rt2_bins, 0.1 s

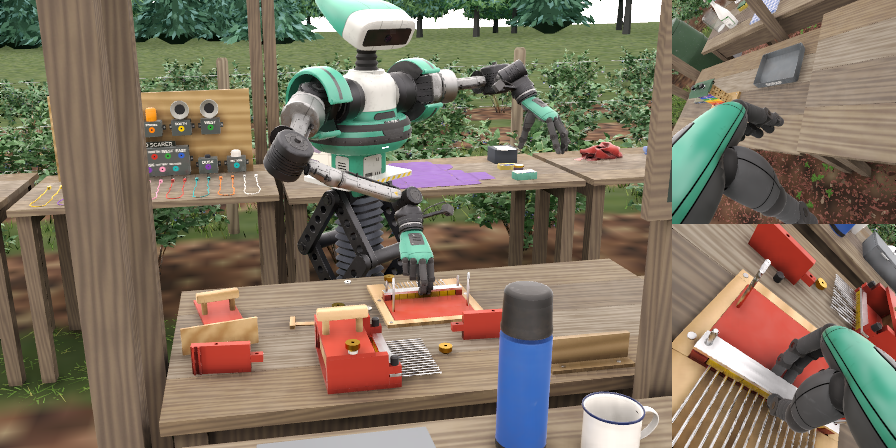R 407 -238 872, 1 -1 -100, 80 -60 2, 17, tips 15 31 124, 24 63 125, 6 63 125, -10 43 56, -22 42 51. L 439 231 1153, 0 0 -100, -100 0 0, 96, tips 15 12 123, 21 -106 124, 4 -106 125, -13 -107 122, -28 -104 102. Base. Camera 1408 -1510 1505, -69 67 -28, 71 71 -3

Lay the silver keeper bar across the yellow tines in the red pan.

0 128 128 129 128 128 128 249 127 122 130 129 131 129 128 131 129 128 128 128 128 128 128 128 128 128 128 128 128 0 128 128 128 128 128 128 128 128 128 128 128 128 128 128 128 128 128 128
